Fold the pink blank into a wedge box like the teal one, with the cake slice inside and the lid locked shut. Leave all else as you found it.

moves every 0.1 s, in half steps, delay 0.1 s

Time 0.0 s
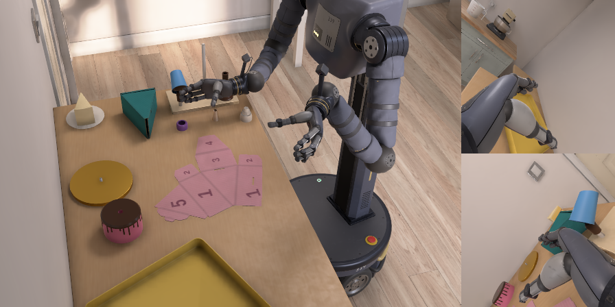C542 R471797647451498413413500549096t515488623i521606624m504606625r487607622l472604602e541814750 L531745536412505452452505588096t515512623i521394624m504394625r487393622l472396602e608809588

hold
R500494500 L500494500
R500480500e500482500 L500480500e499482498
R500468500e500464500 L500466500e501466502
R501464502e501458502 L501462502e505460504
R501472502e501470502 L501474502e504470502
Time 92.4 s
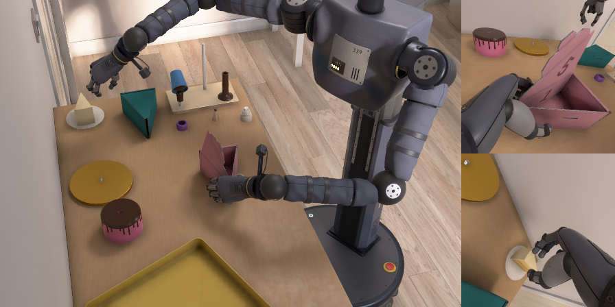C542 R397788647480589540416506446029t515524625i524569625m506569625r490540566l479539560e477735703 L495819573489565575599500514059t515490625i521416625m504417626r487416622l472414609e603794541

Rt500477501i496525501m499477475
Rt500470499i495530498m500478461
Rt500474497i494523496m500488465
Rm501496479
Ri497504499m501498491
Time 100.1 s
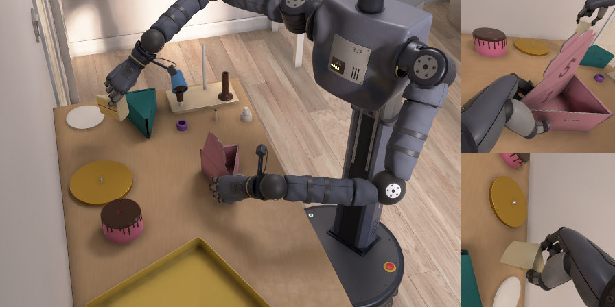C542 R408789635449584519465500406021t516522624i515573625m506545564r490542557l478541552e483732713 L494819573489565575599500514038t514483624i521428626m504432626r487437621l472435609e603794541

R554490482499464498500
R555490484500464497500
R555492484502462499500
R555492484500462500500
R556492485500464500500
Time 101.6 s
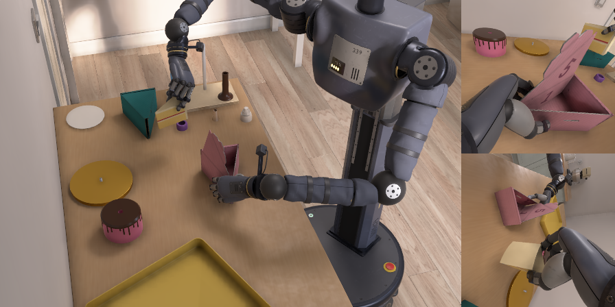C542 R456785624458584465565500424021t515522624i515573625m506545564r490542557l478541552e495726725 L495819573489565575599500514038t514483624i521428626m504432626r487437621l472435609e603794541

R560500503500464500500
R560502500500464500500
R558502497500462500500
R556502491500462500500
R552502483502464499500
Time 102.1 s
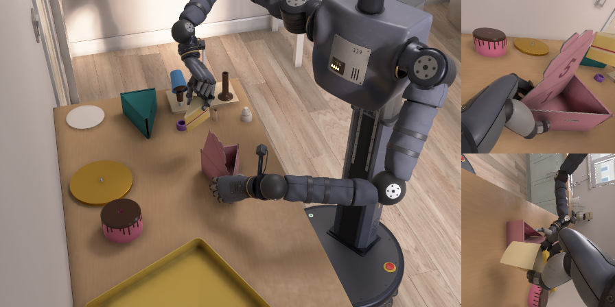C542 R473785623473584452587500452021t515522624i515573625m506545564r490542557l478541552e495726725 L495819573489565575599500514038t514483624i521428626m504432626r487437621l472435609e603794541

R549504476502464499500
R546504468500462500500
R542506459500462500500
R537508450500464500500
R531508442500466500500 Lt502479496i500515496m501506498
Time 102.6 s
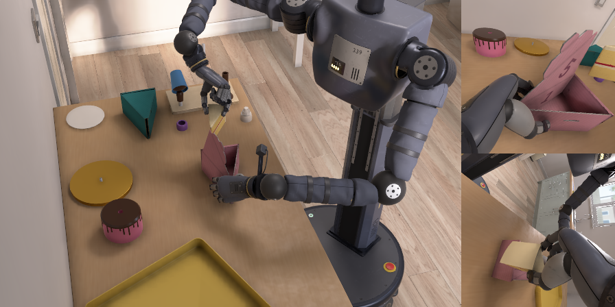C542 R487787614492584446599501485021t515522624i515573625m506545564r490542557l478541552e486731717 L495819573489565575599500514038t514483624i521428626m504432626r487437621l472435609e603794541

R528508437502468499500e450522417
R524508435500470500500
R522506436500470500500
R522506443500474500500
R518506454500480500500
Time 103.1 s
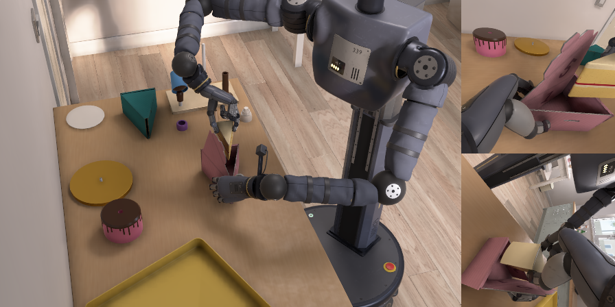C542 R494789597508584447599500515021t515522624i515573625m506545564r490542557l478541552e473737695 L495819573489565575599500514038t515483624i521429626m505432625r487437621l472435609e603794541

R508504474500488500500
R502500493
hold
hold
hold
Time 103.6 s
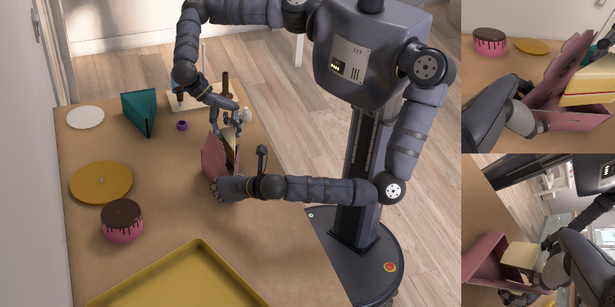C542 R496790592512584448597500523021t515522624i515573625m506545564r490542557l478541552e470740685 L495819573489565575599500514038t515483624i521429626m505432625r487437621l472435609e603794541

hold
R497516500
R493536500500502500500
R492544499
R493546500500502500500
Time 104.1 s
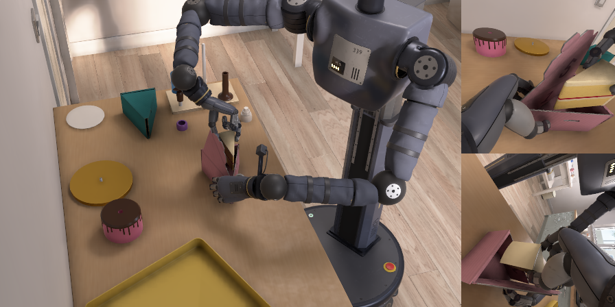C542 R495795592512584447598500522021t515522624i515573625m506545564r490542557l478541552e471741685 L495819573489565575599500514038t515483624i521429626m505432625r487437621l472435609e603794541

R494544502e500508497
R494542502
R496536501
R495532504
R495526504
